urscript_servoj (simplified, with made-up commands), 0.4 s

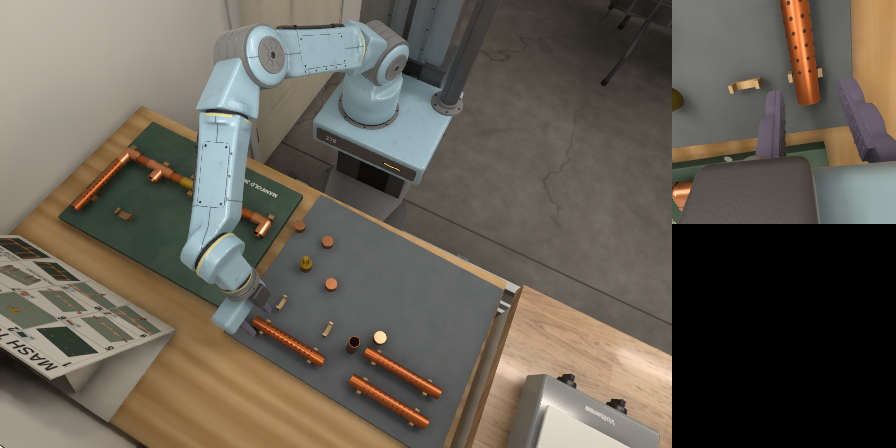R joints 21 58 39 74 -27 62 -97, 692 64 65, 2 41 -91, 100 -4 0, 41. Torso joints 536. Base. Camera 873 254 883, -45 -17 -88, -46 89 7
servoj([0.3716, 1.0198, 0.6781, 1.2952, -0.4636, 1.0749, -1.6966])
rq_move(111)
set_torso([0.536])
set_base([0.000, 0.000, 0.0000])

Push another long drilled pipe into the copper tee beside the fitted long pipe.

servoj([0.3656, 1.0237, 0.6789, 1.2896, -0.4649, 1.0764, -1.6987])
set_base([0.000, 0.000, 0.0001])
